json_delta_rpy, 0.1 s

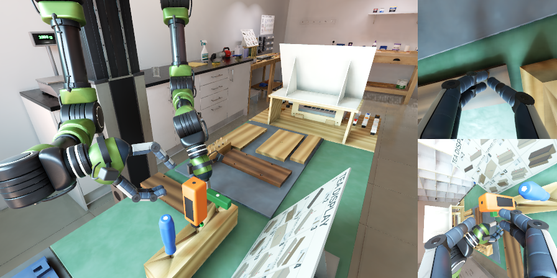R 536 -301 246, 51 68 -53, -3 -61 -80, 41, tips 0 -30 145, 12 28 147, -12 28 147. L 484 -116 44, -3 6 -100, 92 -38 -5, 0, tips 0 8 145, 12 -8 145, -12 -8 146. Base. Camera 847 -538 534, -55 70 -46, 79 61 -1

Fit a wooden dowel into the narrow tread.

{"right": {"grip": 0.33}, "left": {"grip": 0.05, "thumb": {"thumb_x": 0.0, "thumb_y": 3.1, "thumb_z": 0.2}, "index": {"index_x": 0.0, "index_y": -3.1, "index_z": 0.2}, "middle": {"middle_x": 0.0, "middle_y": -2.7, "middle_z": -0.4}}}
